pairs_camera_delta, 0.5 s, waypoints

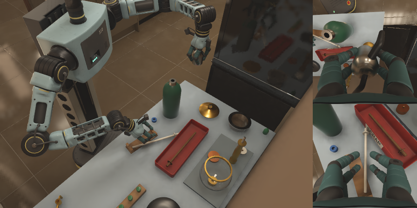R -33 142 1127, 60 33 72, 33 72 -61, 21, tips 19 -19 131, 19 19 131, -19 19 131, -19 -19 131. L 197 -216 1114, 0 65 76, 71 -54 46, 28, tips 19 23 130, 19 -22 130, -19 -22 130, -19 22 130. Base. Camera 1041, 0 -65 -76

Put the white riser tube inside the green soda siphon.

R: position x=-5 y=+46 z=+44 rotation rx=+7.6 ry=-0.9 rz=+2.2 grip=-1 thumb thumb_x=+0 thumb_y=+0 thumb_z=+0 index index_x=+0 index_y=-1 index_z=+0 middle middle_x=+0 middle_y=-1 middle_z=+0 ring ring_x=+0 ring_y=+1 ring_z=+0 | L: position x=+0 y=-1 z=+0 grip=-15 thumb thumb_x=-2 thumb_y=-27 thumb_z=-12 index index_x=+8 index_y=+41 index_z=-28 middle middle_x=+8 middle_y=+40 middle_z=-25 ring ring_x=+7 ring_y=-41 ring_z=-29
